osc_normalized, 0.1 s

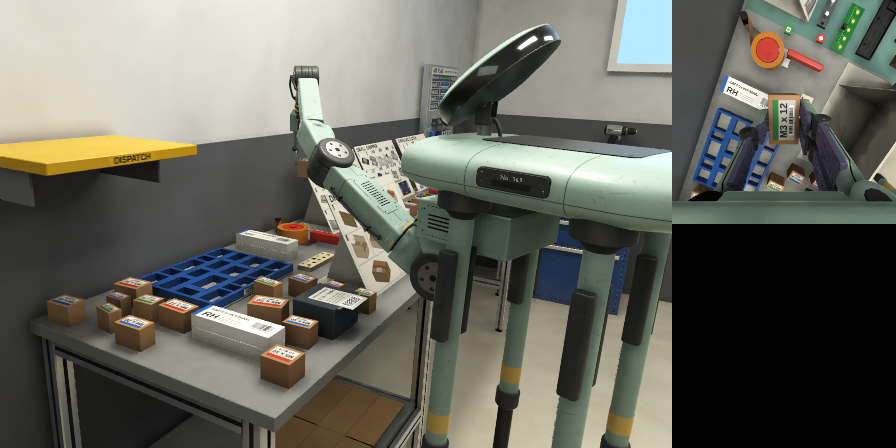R 832 -119 316, 17 -16 -97, -74 -67 -2, 35. Base. Camera -405 926 553, 70 -67 -26, -68 -73 4

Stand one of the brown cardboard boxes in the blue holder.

[0.000, 0.079, -0.062, 0.025, -0.019, -0.111, 0.55, 0.000, 0.000, 0.000]
